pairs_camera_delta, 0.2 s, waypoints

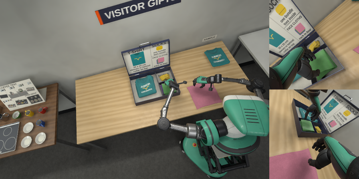R 588 -33 1437, 8 43 90, -87 -41 27, 40, tips 15 19 124, 21 74 125, 4 75 125, -12 75 121, -28 77 109. L 350 -28 1478, 17 48 86, 20 84 -51, 41, tips 15 -19 124, 21 -74 125, 4 -75 125, -13 -75 122, -28 -77 109. Base. Camera 2270, -16 -46 -87

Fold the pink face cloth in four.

R: position x=+30 y=-4 z=-2 rotation rx=+0.5 ry=+2.9 rz=+4.2 grip=+4 thumb thumb_x=+0 thumb_y=-3 thumb_z=+0 index index_x=+0 index_y=+2 index_z=+0 middle middle_x=+0 middle_y=+2 middle_z=+0 ring ring_x=+0 ring_y=+2 ring_z=+0 little little_x=+0 little_y=+2 little_z=+0 | L: position x=+24 y=+3 z=-10 rotation rx=+0.6 ry=-0.2 rz=+0.0 grip=+3 thumb thumb_x=+0 thumb_y=+2 thumb_z=+0 index index_x=+0 index_y=-1 index_z=+0 middle middle_x=+0 middle_y=-2 middle_z=+0 ring ring_x=+0 ring_y=-2 ring_z=+0 little little_x=+0 little_y=-2 little_z=+0 | base forward=+0 left=+0 turn_left=+0.0
